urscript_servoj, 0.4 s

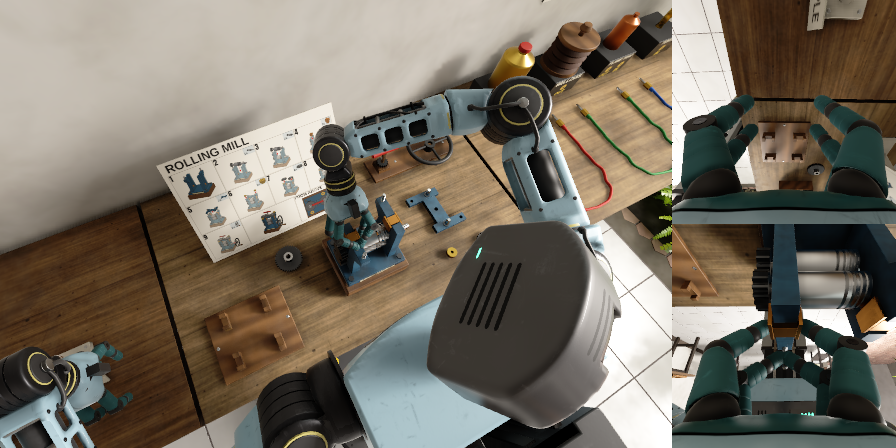R joints 113 12 -113 92 145 -85 155, 319 6 212, -56 -1 -83, 1 -100 0, 24, tips 18 -19 130, 19 21 131, -19 4 125, -19 -6 125. L joints -47 60 71 116 -101 115 -3, 268 533 201, 0 0 -100, 100 1 0, 61, tips 19 39 131, 19 -39 131, -19 -39 131, -19 39 131. Torso joints 713. Base. Camera 104 183 915, 35 -21 -91, -44 -90 4
servoj([1.9679, 0.2014, -1.9702, 1.6077, 2.5228, -1.4882, 2.7134]) # right
rq_move(201) # right
set_thumb([0.018, -0.019, 0.130]) # right
set_index([0.019, 0.021, 0.131]) # right
set_middle([-0.019, 0.004, 0.125]) # right
set_ring([-0.019, -0.006, 0.125]) # right
servoj([-0.8258, 1.0410, 1.2394, 2.0165, -1.7639, 2.0149, -0.0564]) # left
rq_move(115) # left
set_thumb([0.019, 0.039, 0.131]) # left
set_index([0.019, -0.039, 0.131]) # left
set_middle([-0.019, -0.039, 0.131]) # left
set_ring([-0.019, 0.039, 0.131]) # left
set_torso([0.713])
set_base([0.000, 0.000, 0.0000])

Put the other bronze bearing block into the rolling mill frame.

servoj([1.9582, 0.1992, -1.9799, 1.6115, 2.5119, -1.4704, 2.7097]) # right
rq_move(234) # right
set_thumb([0.018, 0.005, 0.119]) # right
set_index([0.020, -0.017, 0.106]) # right
set_middle([-0.019, -0.018, 0.110]) # right
set_ring([-0.019, 0.017, 0.110]) # right
rq_move(114) # left
set_middle([-0.019, -0.038, 0.130]) # left
